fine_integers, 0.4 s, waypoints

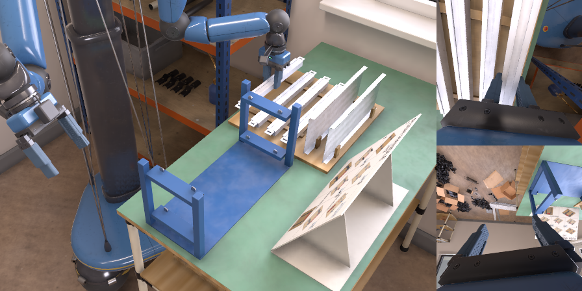R 606 -260 365, 51 31 -80, -64 76 -11, 94. L 248 479 73, 3 -1 -100, -92 -40 -2, 32. Camera 1384 -329 1070, -64 34 -68, 46 89 1
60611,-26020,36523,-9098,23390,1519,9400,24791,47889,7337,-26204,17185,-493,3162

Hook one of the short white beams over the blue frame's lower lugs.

60591,-26062,36484,-9081,23395,1516,9400,33915,49340,20598,-24151,16422,-5504,0
